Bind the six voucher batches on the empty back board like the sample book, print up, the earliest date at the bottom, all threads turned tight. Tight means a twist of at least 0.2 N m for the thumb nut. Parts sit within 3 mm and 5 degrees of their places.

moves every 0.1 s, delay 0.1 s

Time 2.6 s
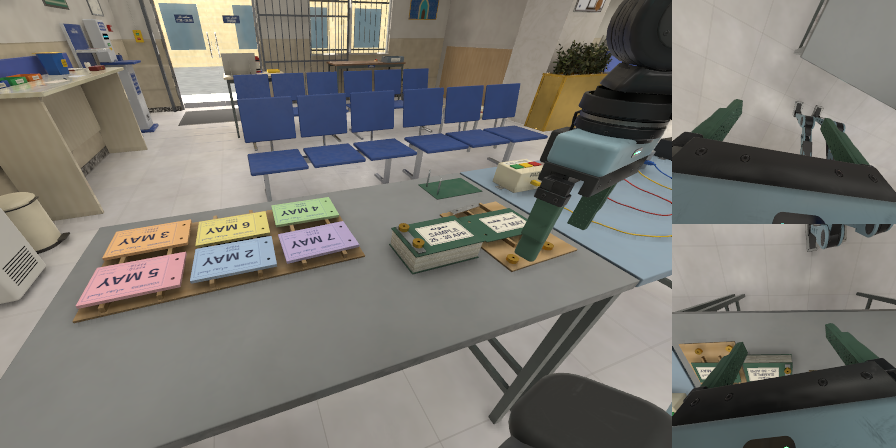C534 R564551316499600499414499449110e630513279 L382561245500600501587499550110e378507168 E469534

hold
R500497500 L500497500e502494500
R500490500e500490498 L500490500e505483499
R500482499e500482497 L500481500e507473499
R500476499501500500500e500477497 L501475499501500500500e508469498
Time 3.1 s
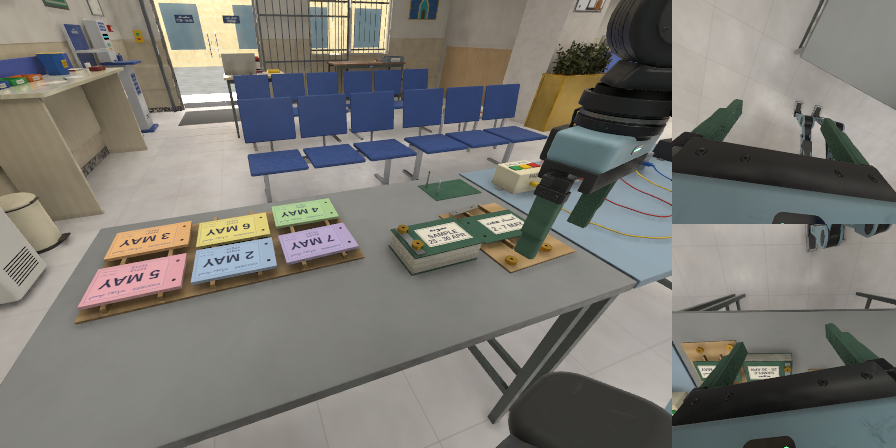C534 R564550316499600499414499449110e629513279 L382561246500600501586499550110e379507168 E469534

R500474500e500474496 L500473500e508469499
R500477500e500476497 L500476500e506472500
R500480500e500478498 L500481500e505474501
R500482501e500479499 L500483500e504475501
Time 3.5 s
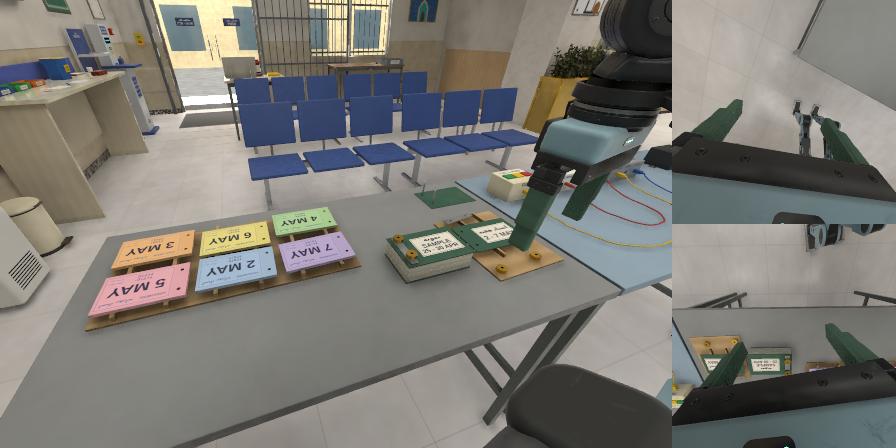C534 R563549319499600500414499449110e628511280 L380559248500600502586499550110e381501170 E469534

R500487501e501481501 L500488500499500500500e503477502
R500495501499500500500e501488502 Le501485503
L500501501
hold
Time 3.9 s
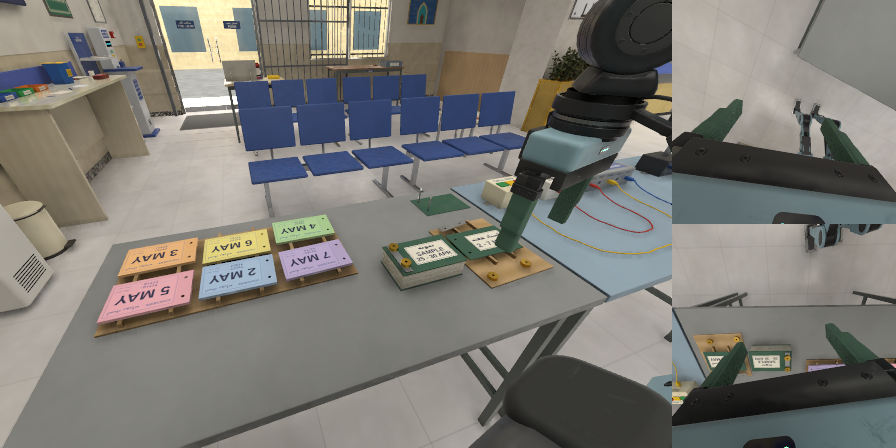C534 R561553321499600499414499449110e627512283 L379563250500600501586499550110e381501173 E469534

hold
hold
hold
B502498499
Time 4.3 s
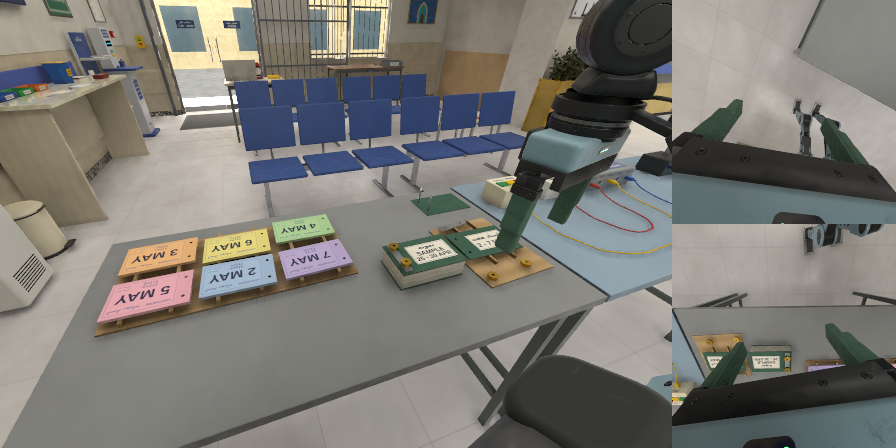C534 R561552321499600499414499449110e627512282 L379563250500600501586499550110e381501173 E469534

B507493498
L500500501 B512488496
B516483495
B521479493
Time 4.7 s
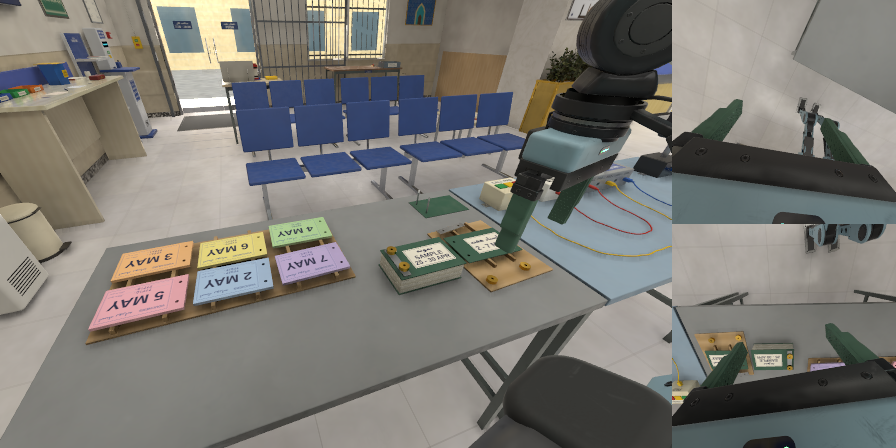C534 R562552321499600499414499449110e627512283 L379563250500600501586499550110e381501173 E469534

B525475492
B528471491
B530468490
B532466489
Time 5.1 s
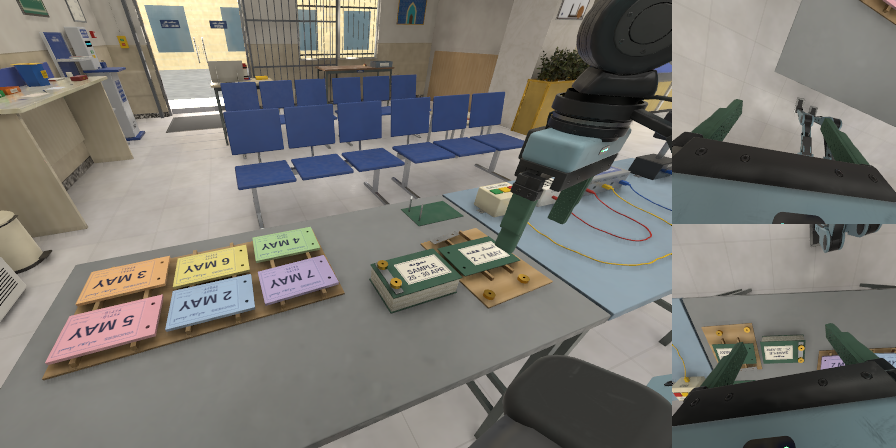C534 R562552321499600499414499449110e627512282 L379563250500600501586499550110e381501173 E469534

B534464488
B536463488
B537463488
B536463488
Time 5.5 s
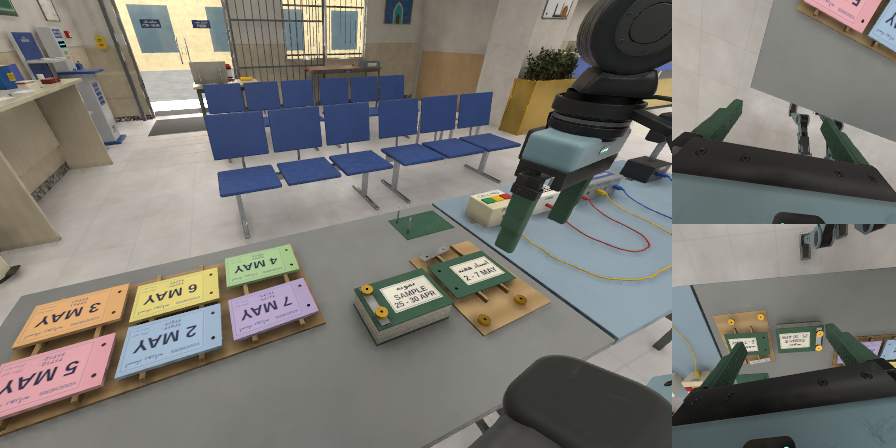C534 R561552321499600499414499449110e627512282 L379563250500600501586499550110e381501173 E469534

B535463488
R500500499 B534465489
B532467490
B529470490
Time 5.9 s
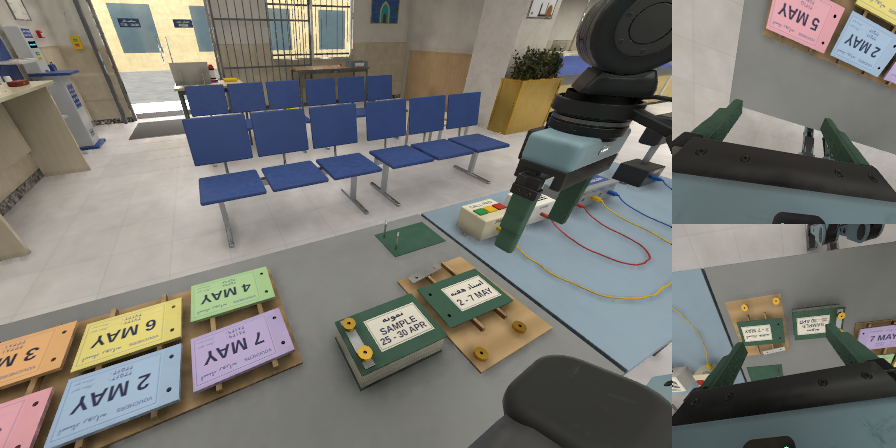C534 R561552321499600499414499449110e626512282 L379563250500600501586500550110e381501173 E469534

B526473491
B523477493
B519481494
B514485495
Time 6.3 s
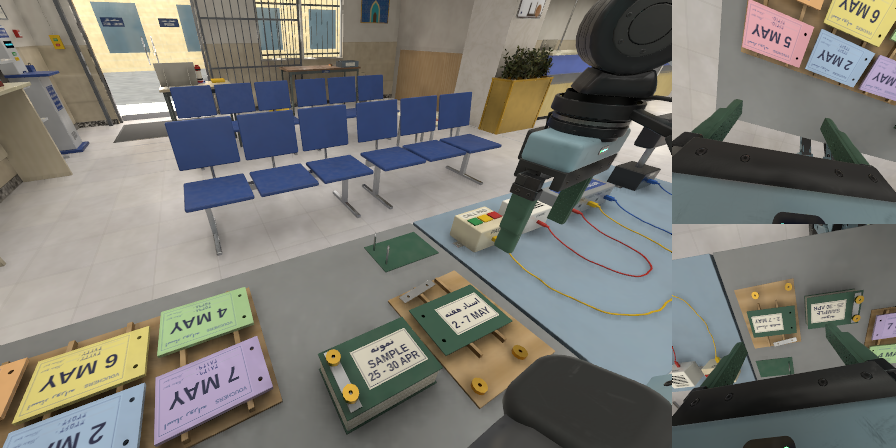C534 R561552321499600499414499449110e626512282 L379563250500600501586500550110e381501173 E469534

B509490497
B505495499
hold
hold
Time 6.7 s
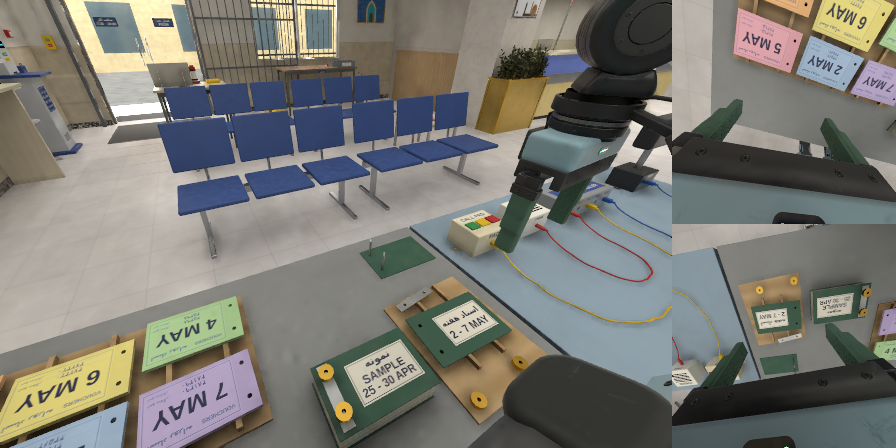C534 R561552321499600499414499449110e626512282 L379563250500600501586500550110e381501173 E469534

hold
hold
hold
hold
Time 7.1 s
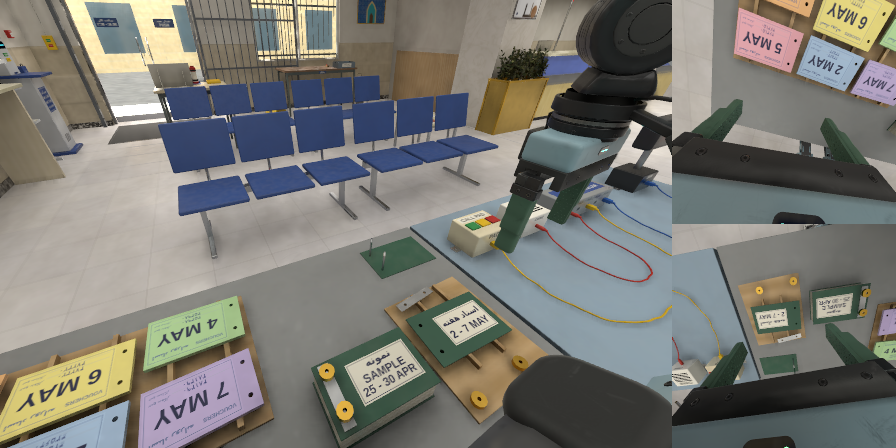C534 R561552321499600499414499449110e627512282 L379563250500600501586499550110e381501173 E469534

hold
E503501
E520506
E549514
E583523
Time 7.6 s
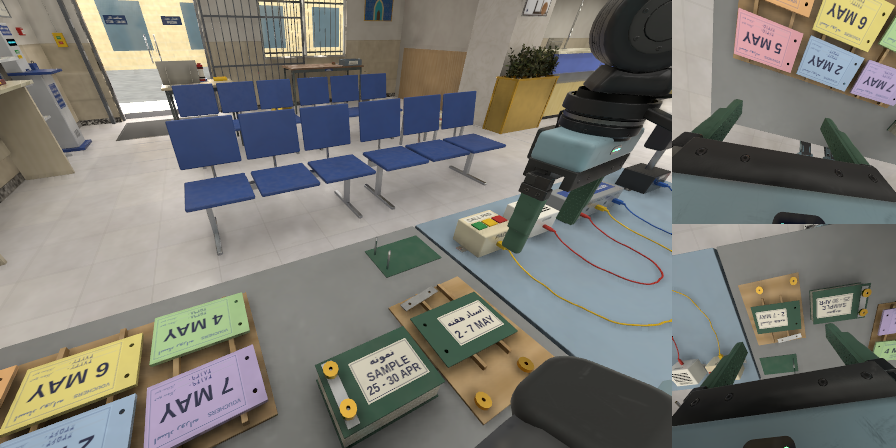C535 R568552316499600499410499456110e630511273 L381562259500600501590499544110e377501182 E474536

E611531
E627536
E626536
E609531
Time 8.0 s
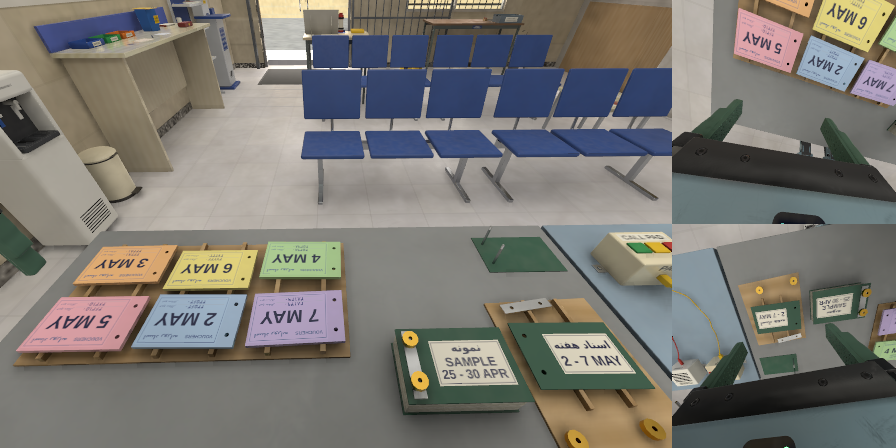C544 R602549273499600500400499504110e636508205 L410559313501600500600499495110e370498247 E502544

E578522
hold
hold
hold
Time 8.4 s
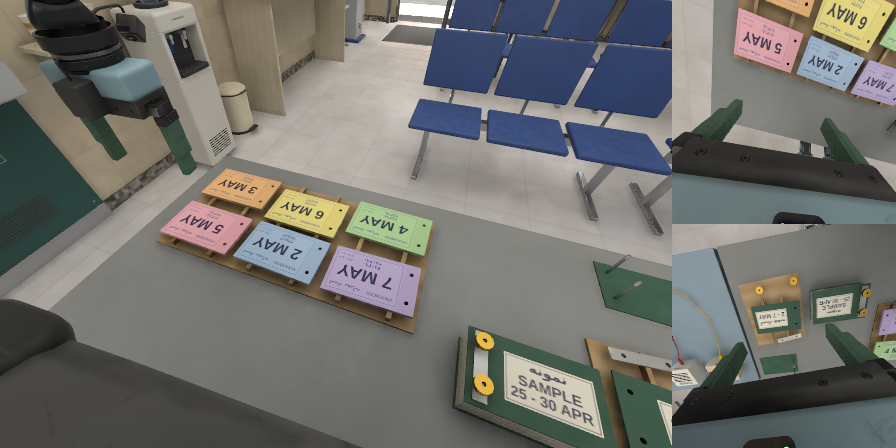C548 R610547245499600500405499531110e624507171 L435558334501600500595499469110e379496281 E518548

hold
hold
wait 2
R507506500500505503486
R516513501501512506500
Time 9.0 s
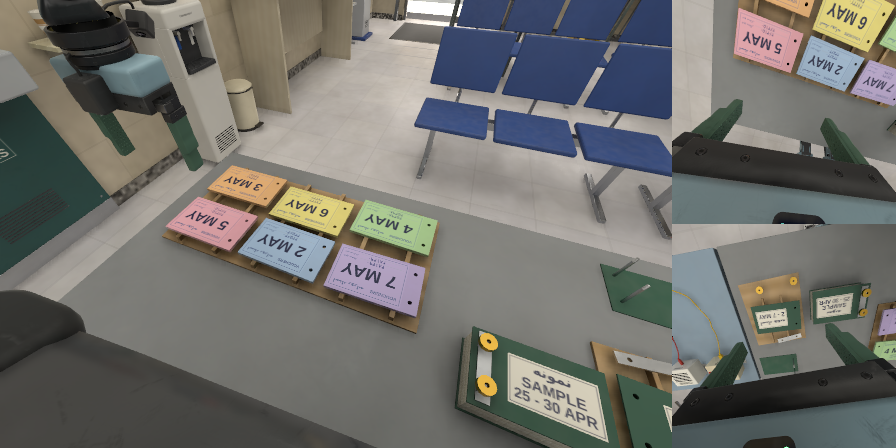C548 R611548245497600500406497534109e625508170 L436558335501600500595499468110e380496282 E518548

R527524504502521510500
R535532509502528513500
R538538518502531513500
R535539524501531512500
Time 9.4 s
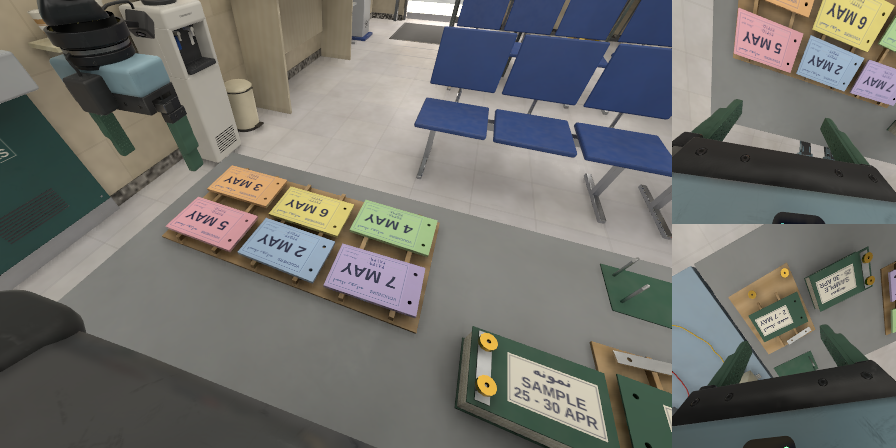C548 R624561249481598507427481565096e628519169 L436558335501600500595499468110e379496282 E518548

R523530521500522508500
R512518515499512504500
R506511511499508502500
R505511510499507502500
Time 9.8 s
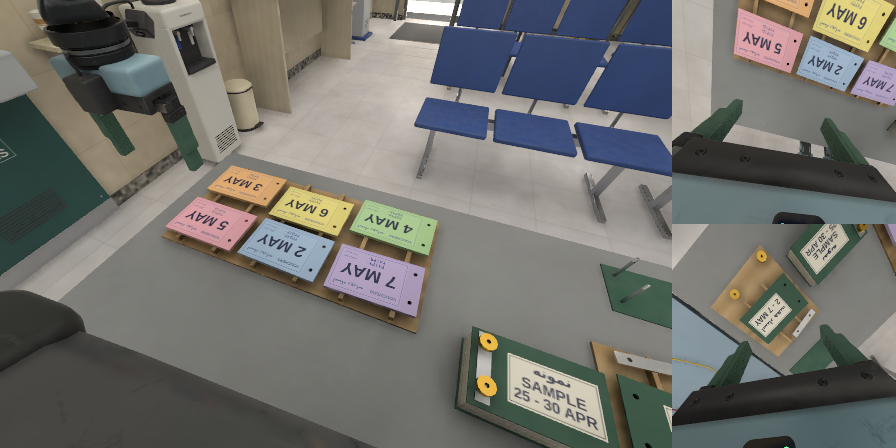C548 R631570256474596511447476581096e632526175 L436558335501600500595499468110e379496282 E518548

R505510511500506502500
R506511512500507502500
R506511511499507502500e504513509
R506512511498507502500e502498509
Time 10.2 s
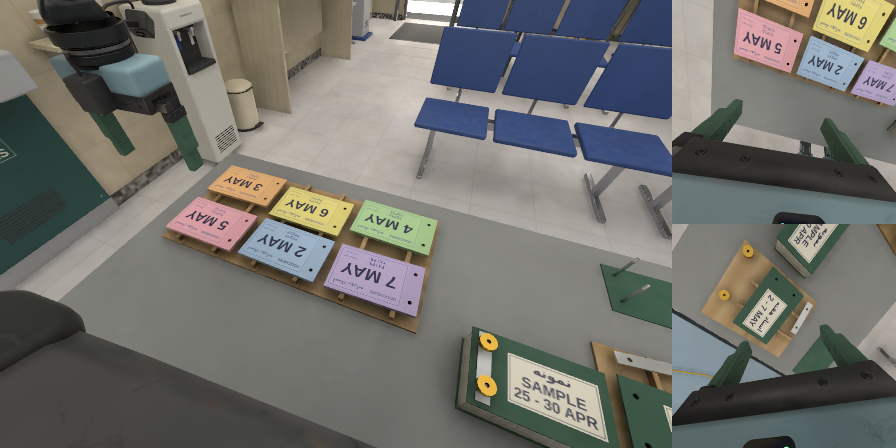C548 R633574261472595513455475586096e634532178 L436558335501600500595499468110e379496282 E518548

R505513514498508502500
R505515519498509501500
R505516520498509501500
R505517520498509502500
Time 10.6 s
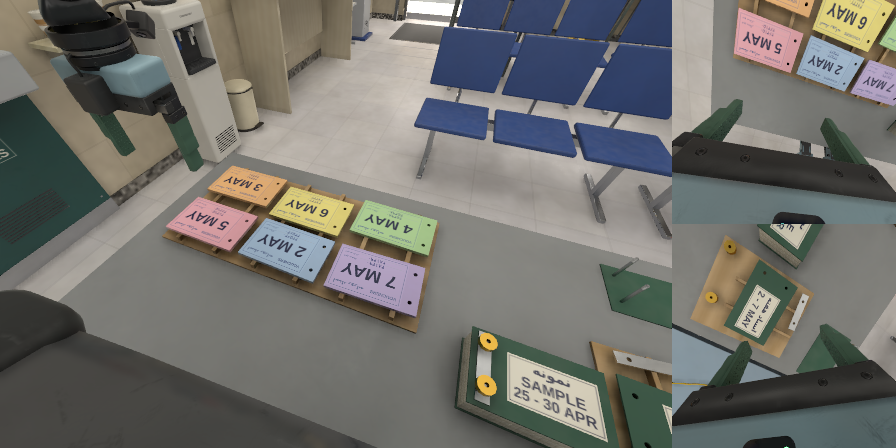C548 R636580267471595513467477592096e634525184 L436558335501600500595499468110e379496282 E518548

R505518522497511502500
R505523530495514501500
R504527537494516500500
R503528545492518498500
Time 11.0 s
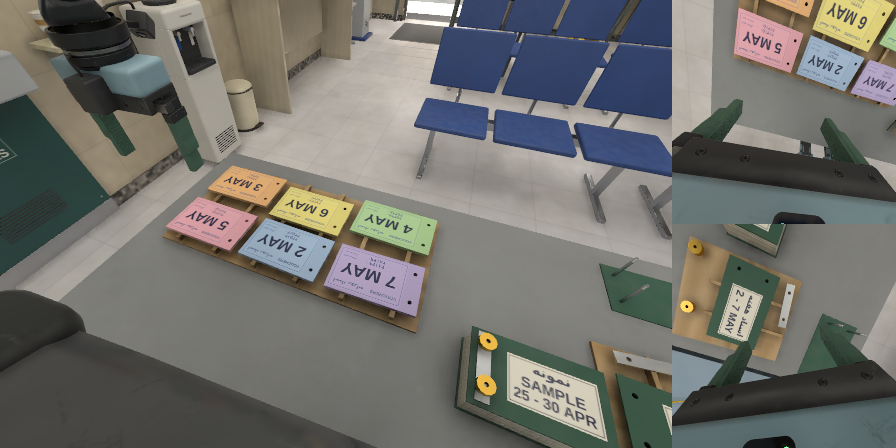C548 R638589278471595512485483597096e633517198 L436558335501600500595500468110e379496282 E518548

R502528552491521495500
R500524557491523491500e480502571
R499517558492523488500e480514564
R499512552493521487500e480519552
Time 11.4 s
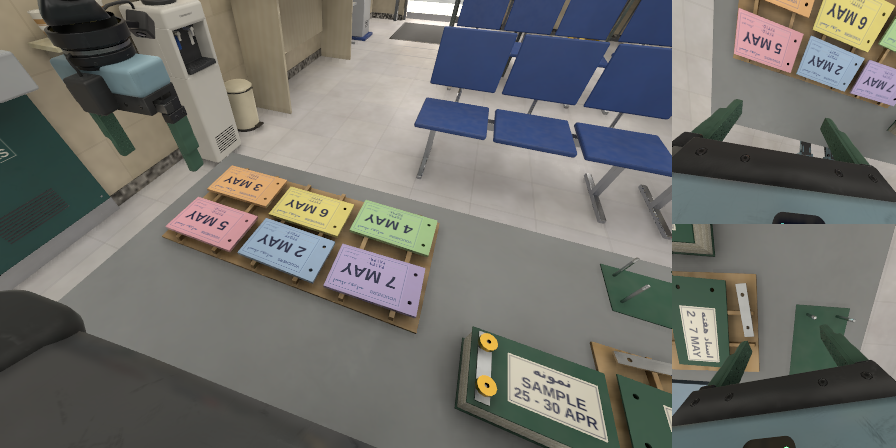C548 R639601303485599504520499598096e625517234 L436558335501600500595499468110e379496282 E518548

R500510543495518487500e480518542
R501507529497513490500e484513529
R501504515499507494500e492508514
R501501506500503497500e498505506
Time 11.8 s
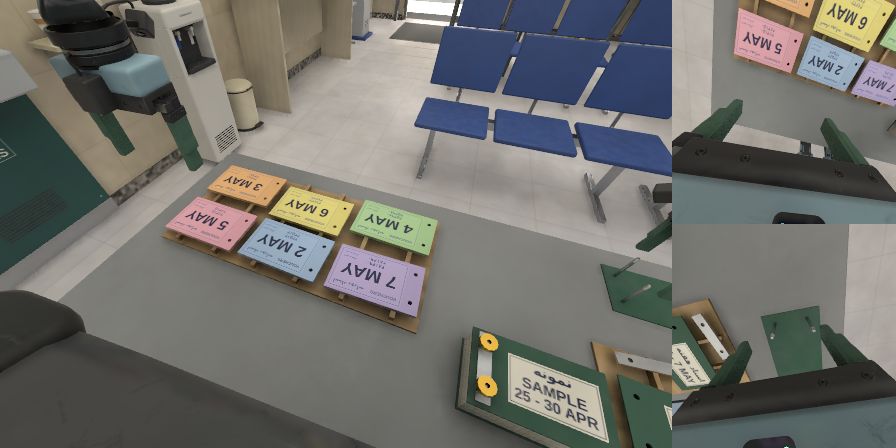C548 R638605316499600500538501592096e619523247 L436558335501600500595499468110e379496282 E518548

hold
hold
R501500500
R502502501
R503506502
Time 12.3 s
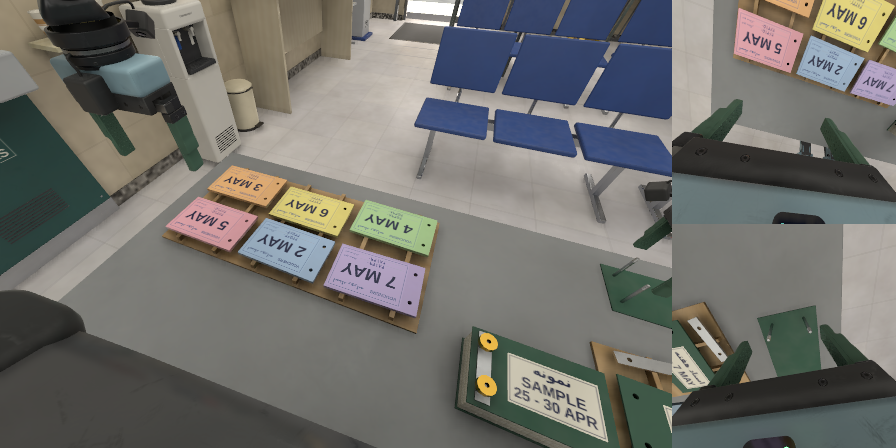C548 R639605317500600500539500592096e619524248 L436558335501600500595499468110e379496282 E518548

R503513503500501500500e502513503
R503519503e501518503
R502522501
R501520501
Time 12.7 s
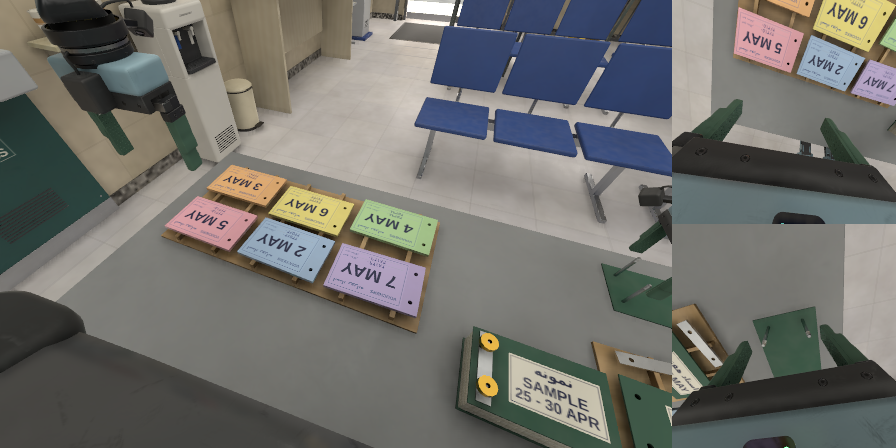C548 R640611318500600500540500592096e619530249 L436557334501600500595499468110e379496282 E518548

R500518499
R500511500
R500505500
hold
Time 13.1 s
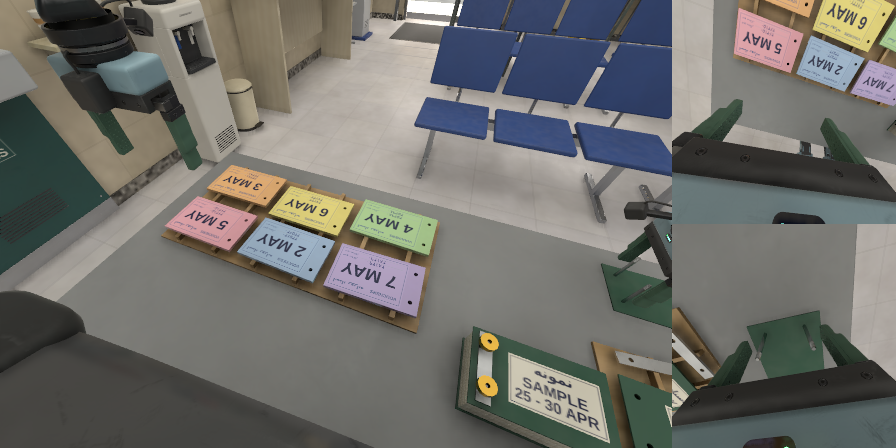C548 R640617318500600500540500592096e619533250 L436557334501600500595499468110e379496282 E518548

R500500500
R500500500500500500462
hold
hold
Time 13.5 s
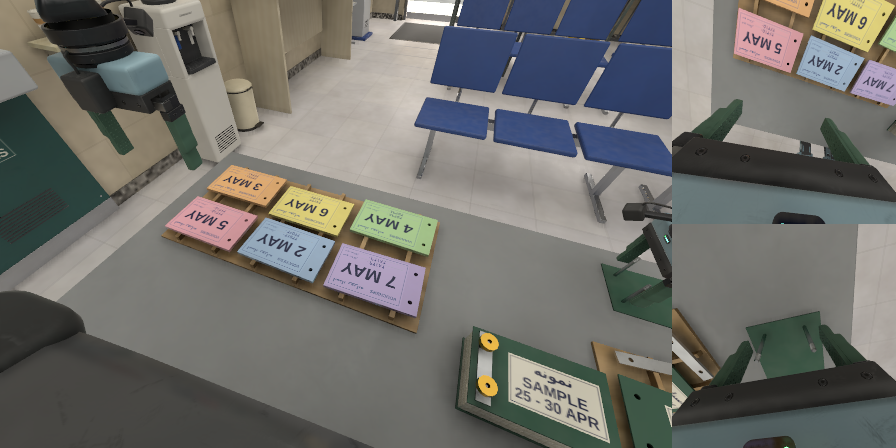C548 R640617318500600500540500592079e619533250 L436557334501600500595499468110e379496282 E518548

hold
hold
hold
R500495500
R500489500
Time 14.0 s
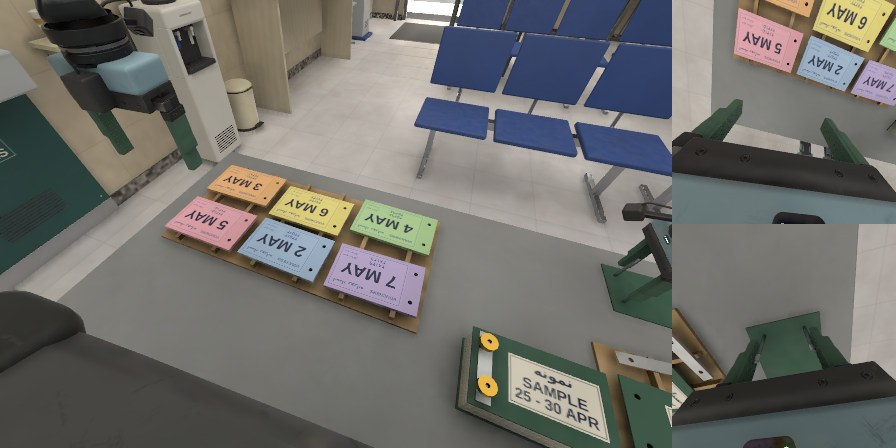C548 R640617318500600500540500592069e619533250 L436557334501600500595499468110e379496282 E518548

R497481501500501499500
R492477501500503499500
R479479503500507500500
R466487505500511500500e499488498
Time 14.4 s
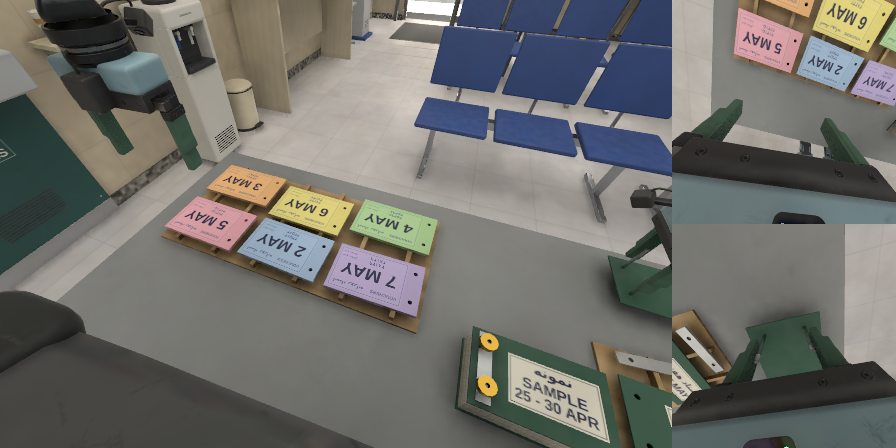C548 R636608319500600500545500589069e619526249 L436557334501600500595499468110e379496282 E518548

R455494507500514500500e498494501
R448499508500516500500e496498505
R445501508500517500500e494501508
R446499509501517500500e491498510
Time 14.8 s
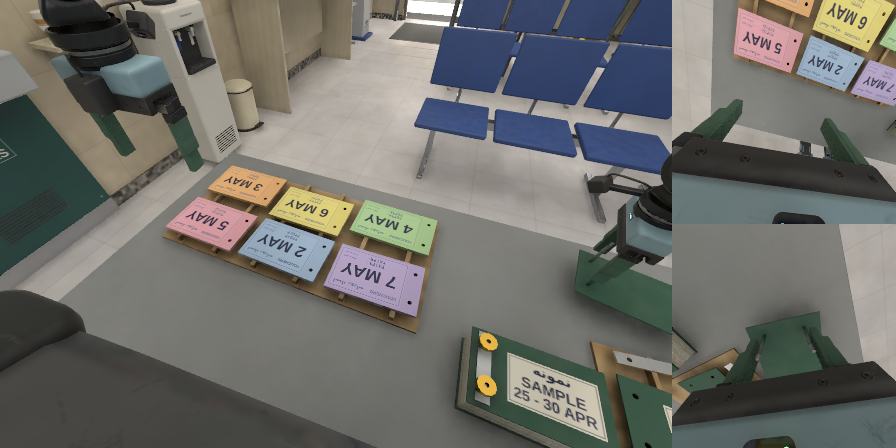C548 R615607322500600500564500577069e617525251 L436558335501600500595499468110e379496282 E518548

R453500507500515501500e489497511
R463499506500511501500e493502509
R478500503500507500500e498505504
R490500501e500503502
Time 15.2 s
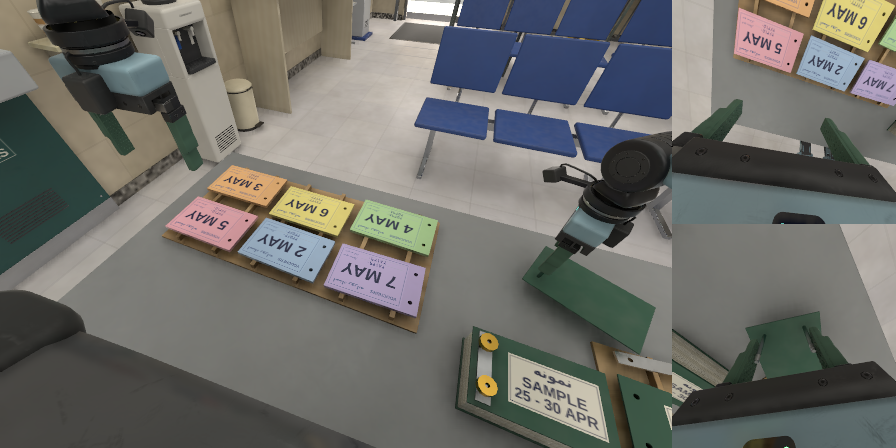C548 R599607325500600500576500565069e614525254 L436557335501600500595499468110e379496282 E518548

R497501500500501500500e499502501
Re500500500
R500499500
hold
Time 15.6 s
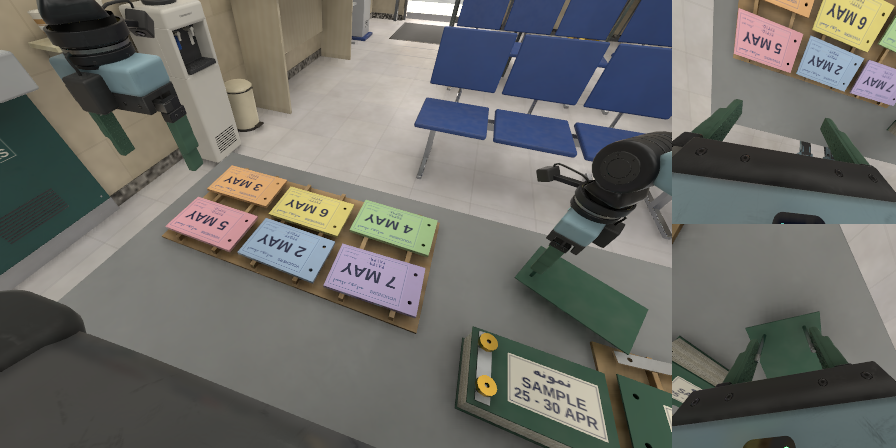C548 R598607325500600500577500564069e614526254 L436557335501600500595499468110e379496282 E518548

hold
hold
B500500505
B500500519
B500500537
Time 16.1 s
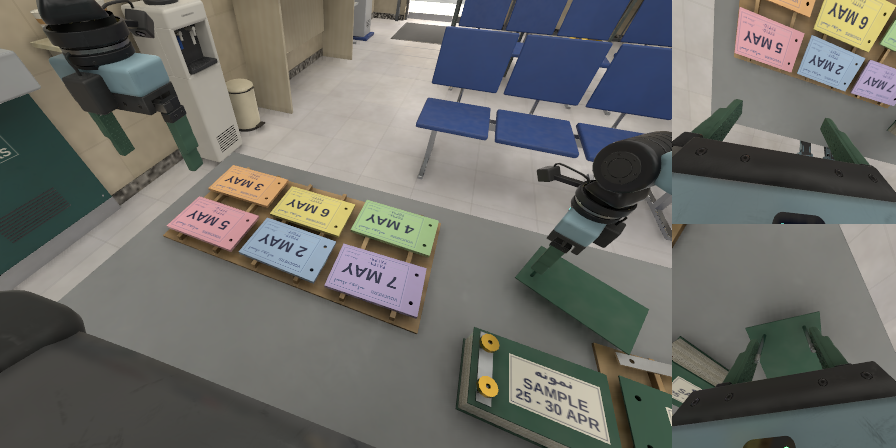C548 R598607325500600500577500564069e614526254 L436557335501600500595499468110e379496282 E518548

B500500549
B500500552
B500500545
B500500529
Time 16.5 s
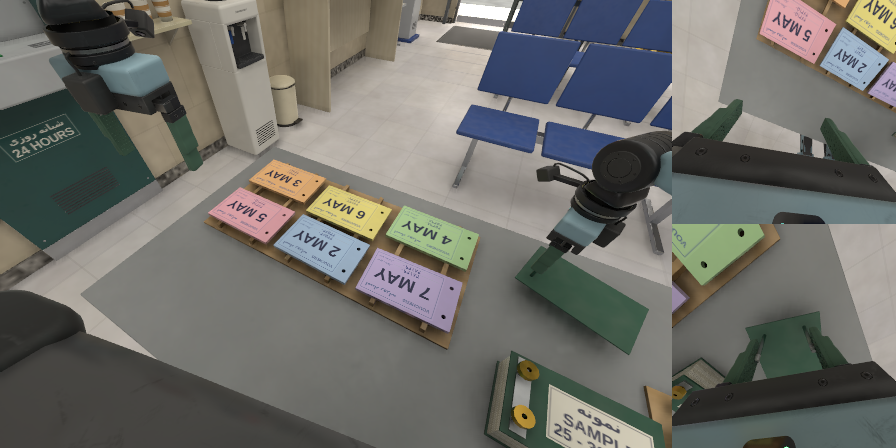C548 R598607325500600500577500564069e614526254 L436558335501600500595499468110e379496282 E518548

hold
hold
hold
hold
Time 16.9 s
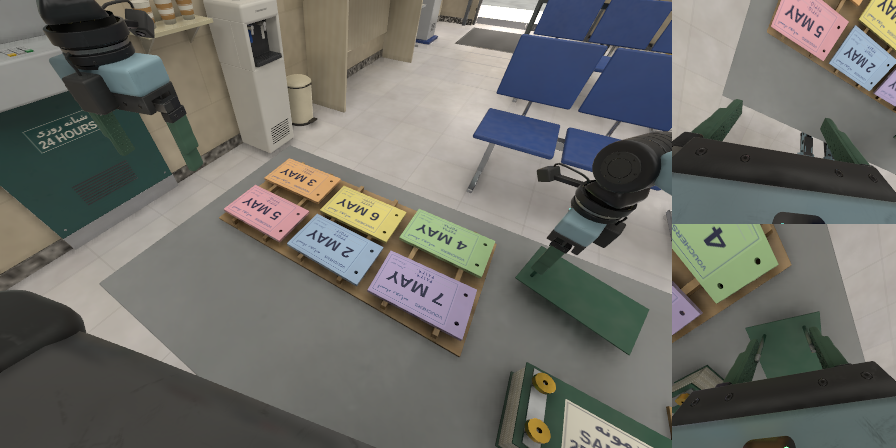C548 R598607325500600500577500564069e614526254 L436557335501600500595499468110e379496282 E518548

hold
R500504500
R500510500
R500517500e501512501
R500521500e501515502
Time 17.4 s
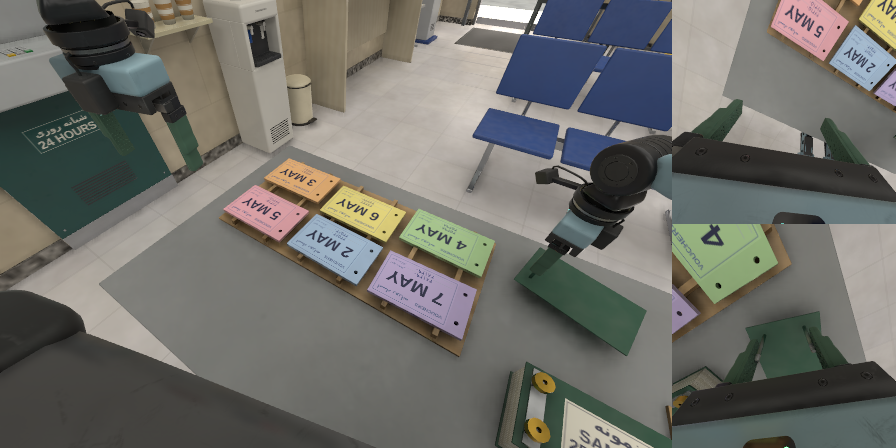C548 R598610325500600500577500564069e614529255 L436557335501600500595499468110e379496282 E518548

R500519499e501514502
R500513500
R500507500
R500504500500500500527
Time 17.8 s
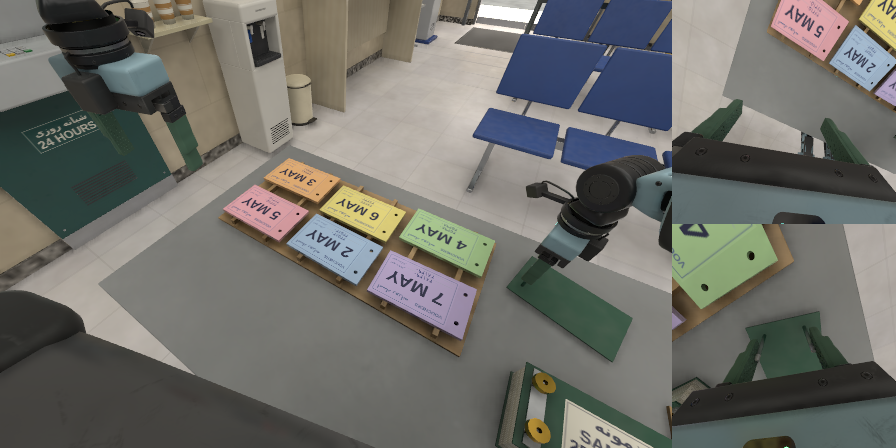C548 R598617325500600500577500564069e614533256 L436557334501600500595499468110e379496282 E518548

hold
hold
hold
R501501500
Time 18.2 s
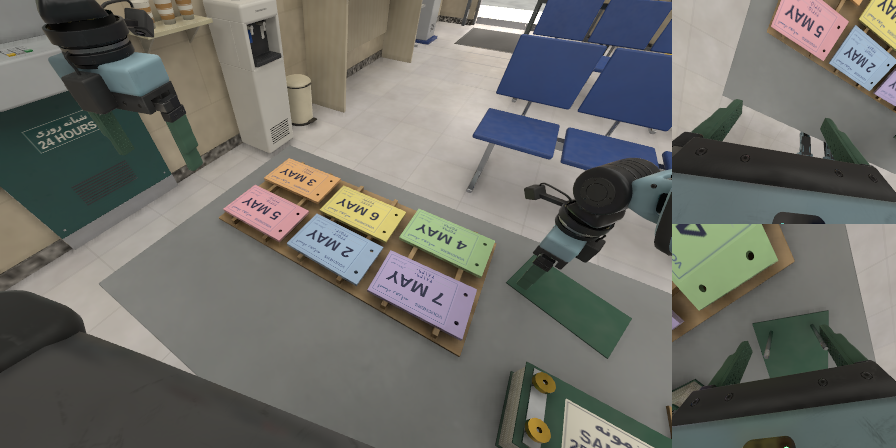C548 R598617325500600500577500564096e614533256 L436557335501600500595499468110e379496282 E518548

R500495500
R500488500
R500478500
R500472500
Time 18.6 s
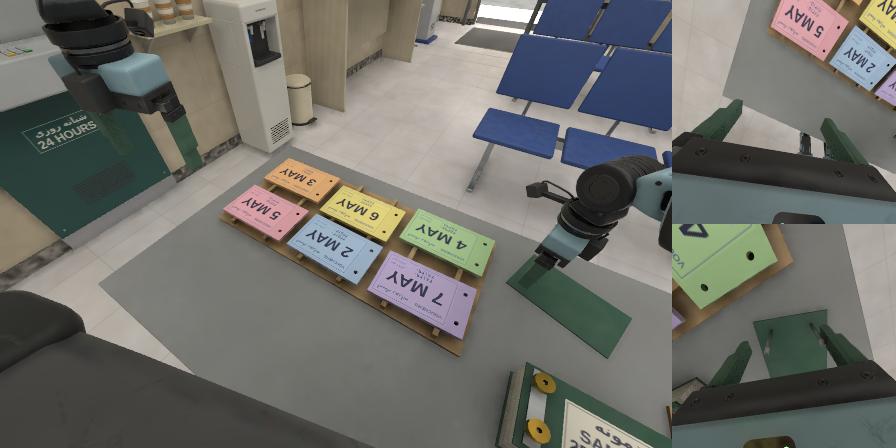C548 R598614325500600500577500564096e615530255 L436557334501600500595499468110e379496282 E518548

R500473500
R500480499
R500488500
hold
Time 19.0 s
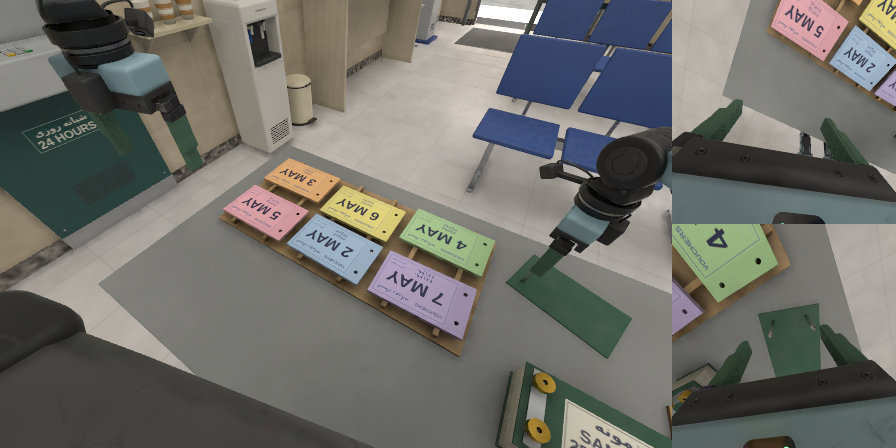C548 R598605324500600500577500564096e615526253 L436557335501600500595499468110e379496282 E518548

hold
hold
B500499497
B500497488
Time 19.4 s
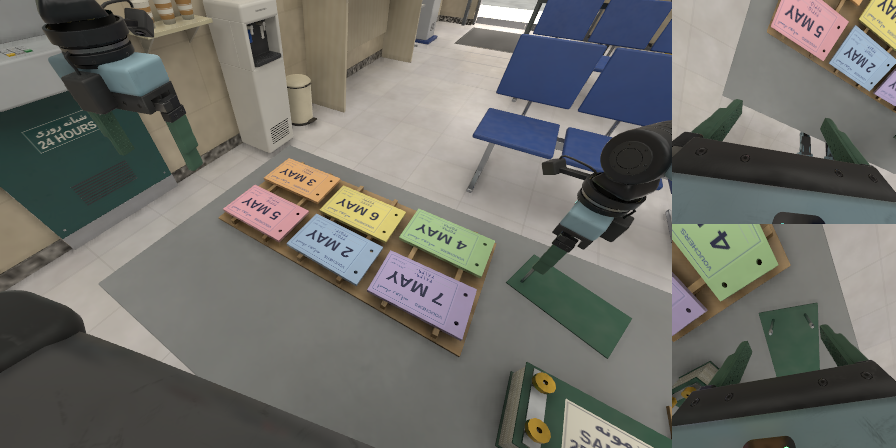C548 R598603325500600500577500564096e615526253 L436557334501600500595499468110e379496282 E518548

R500500500 B499494475
B499491461
B499488450
B498485441
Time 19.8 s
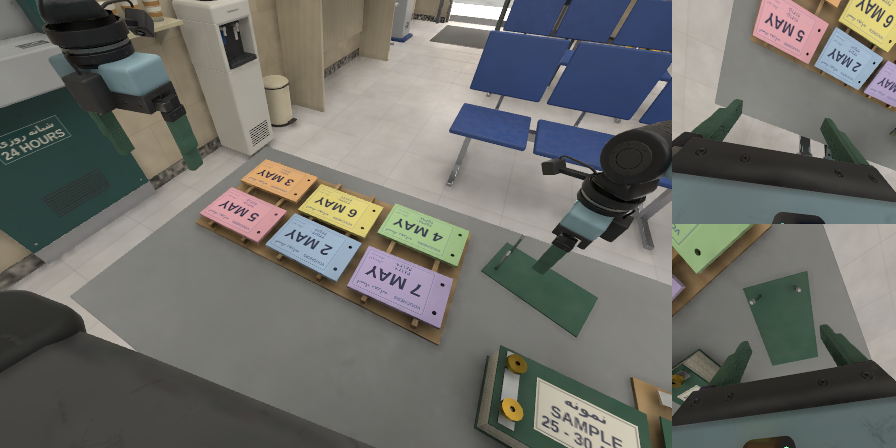C548 R598603325500600500577500564096e615526253 L436557335501600500595499468110e380496282 E518548

B497483434
B497482428
B497482424
B498482424
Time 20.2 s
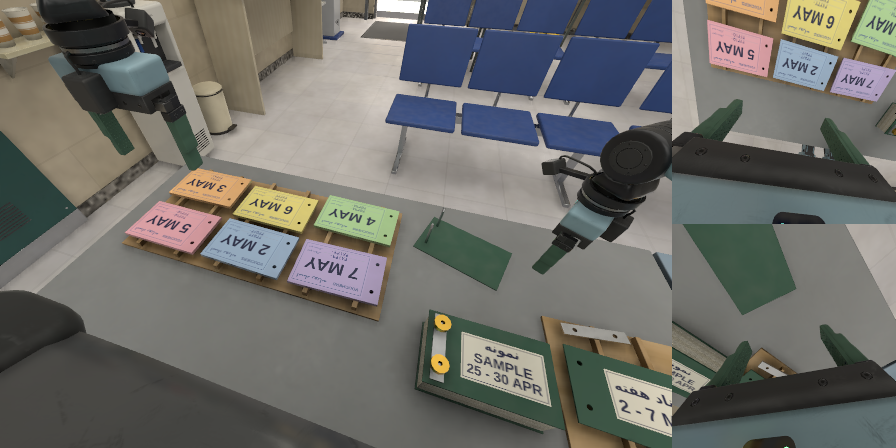C548 R598603325500600500577500564096e615526253 L436557334501600500595499468110e379496282 E518548

B498482427
B498483432
B498485438
B498487447
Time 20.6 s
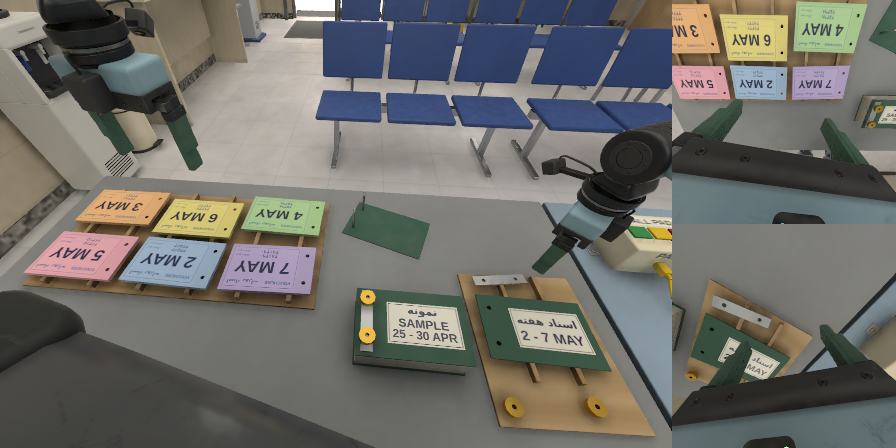C548 R598604325500600500577500564096e615526253 L436557334500600500595500468110e379496282 E518548

B498490458
B499493471
B500496483
hold
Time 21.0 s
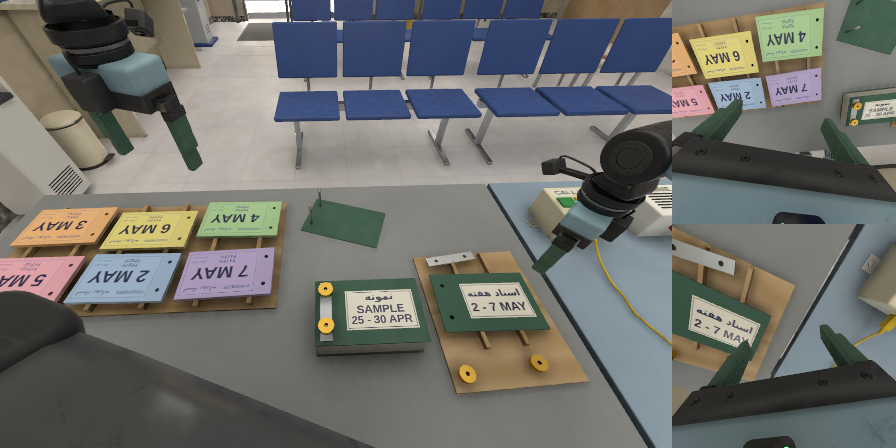C548 R598603325500600500577500564096e615526254 L436557334500600500595500468110e379496282 E518548

hold
hold
hold
hold
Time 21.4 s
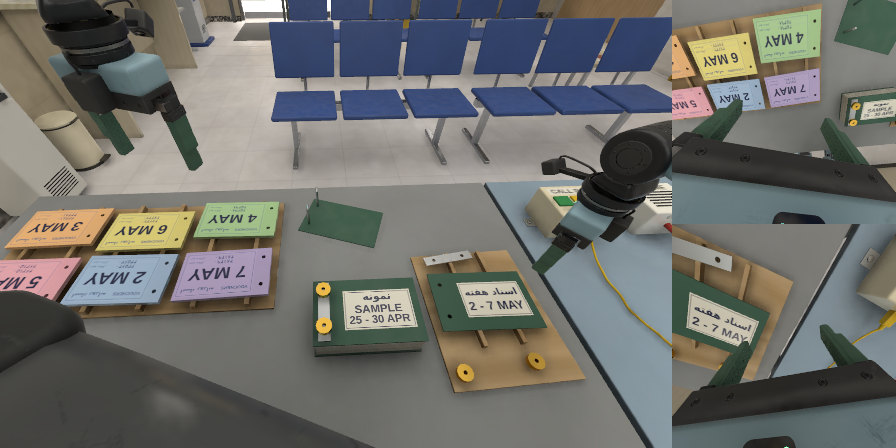C548 R598603325500600500577500564096e615526253 L436557335501600500595499468110e379496282 E518548

R504495495500495500460 L497505499500495500500
R507489488500489500460 L492512498499489500500
R513480478500481500460 L486521495499480500500
R518474469499474500460 L481528494499472500500
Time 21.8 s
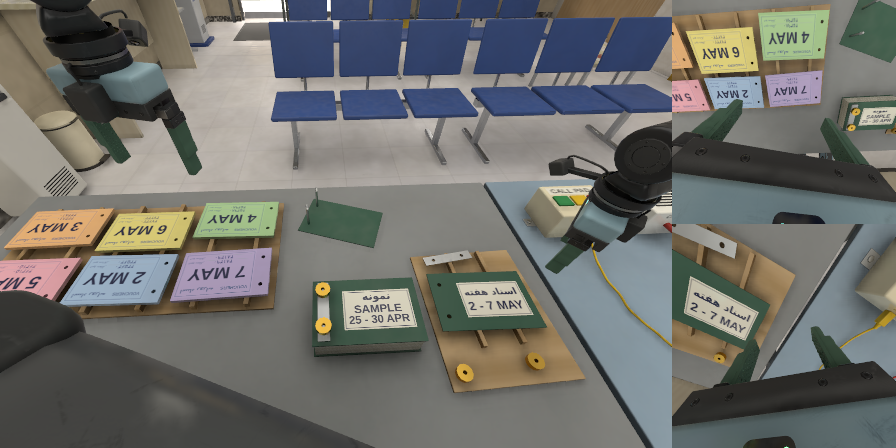C548 R601599319500600500565500576059e619523248 L433562333501600499599499485110e377498281 E518548

R521474465499469500460 L478533492499468499500
R522477464499467500460 L477535492499466499500
R522483464499466500470 L477535493499465499500
R522487465499465500500e518505462 L477535493499465499500
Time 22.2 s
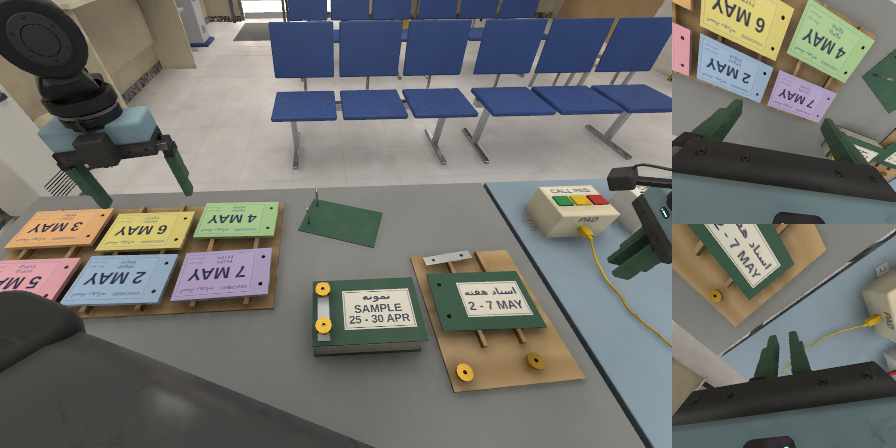C548 R610589304500600501522499597001e628520231 L423577330503600498594498534110e369506277 E518548

R521489465499465500500e516508462 L477535493499466499500
R521489465499465500500e513507463 L477536492499466499500
R521490465499465500500e511508463 L476536492499465499500e487516486
R521489465499466500500e509509463 L477535492500465499500e491507487
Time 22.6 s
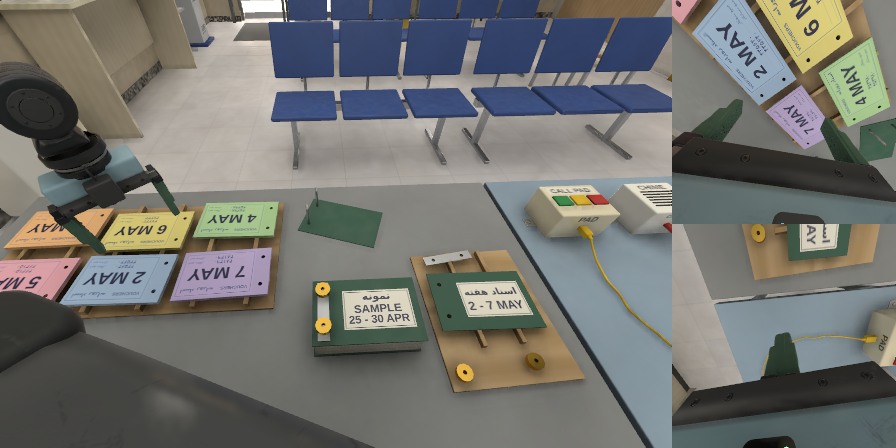C548 R619584289500600501470499596000e634523214 L413593327506600499564497576110e362515272 E518548

R521489465499466500500e507511463 L477534492500466499500e495500489
R521490465499465500500e505511465 L477533492500467499500
R520491467499467500500e503512469 L477529493500470499500
R518490470499470500500e502514473 L479525494501473499500
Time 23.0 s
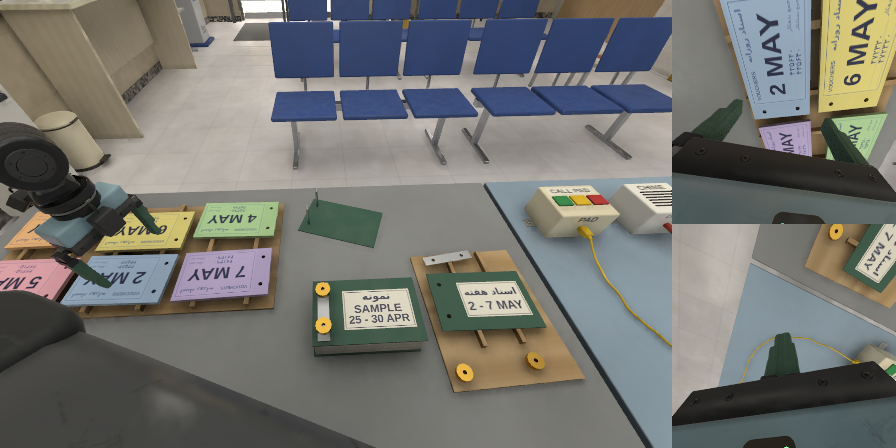C548 R627580274499600501428499569000e636528198 L403607324508600502521497598110e361514268 E518548

R513493478499478500500 L484519495501479499500
R508496487499487499500 L490512496500487500500
R504499494499494499500 L494506499500494500500
L498502500500498500500
